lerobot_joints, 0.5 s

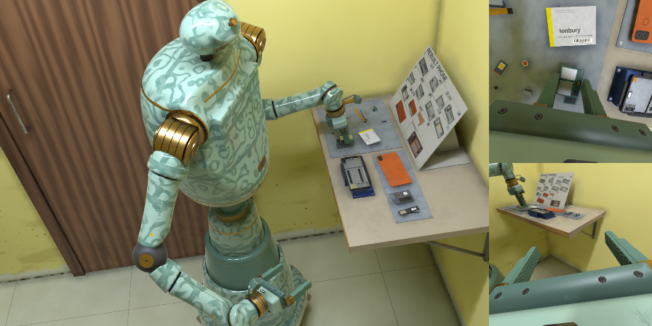R joints -14 38 -9 78 -61 77 -159, 322 -269 912, 46 88 -7, 87 -43 24, 110. L joints -12 4 25 114 156 105 -32, 298 407 863, 24 10 -97, 40 -92 0, 38. Torso joints 460. Base. Camera 741 -1170 2285, -36 64 -68, 92 37 -14
{"right_j1.pos": -14.2, "right_j2.pos": 38.3, "right_j3.pos": -8.5, "right_j4.pos": 78.2, "right_j5.pos": -61.3, "right_j6.pos": 77.0, "right_j7.pos": -158.5, "right_grip.pos": 100, "left_j1.pos": -11.9, "left_j2.pos": 3.5, "left_j3.pos": 25.4, "left_j4.pos": 113.8, "left_j5.pos": 155.9, "left_j6.pos": 105.2, "left_j7.pos": -31.9, "left_grip.pos": 34, "t1.pos": 459.9, "forward.pos": 0.0, "left.pos": 0.0, "turn_left.pos": 0.0}

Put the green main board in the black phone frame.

{"right_j1.pos": -14.3, "right_j2.pos": 38.3, "right_j3.pos": -8.4, "right_j4.pos": 78.5, "right_j5.pos": -61.3, "right_j6.pos": 76.8, "right_j7.pos": -158.4, "right_grip.pos": 100, "left_j1.pos": -5.3, "left_j2.pos": -2.8, "left_j3.pos": 10.0, "left_j4.pos": 116.6, "left_j5.pos": 136.3, "left_j6.pos": 115.1, "left_j7.pos": -23.4, "left_grip.pos": 33, "t1.pos": 459.3, "forward.pos": -0.1, "left.pos": 0.0, "turn_left.pos": 0.0}
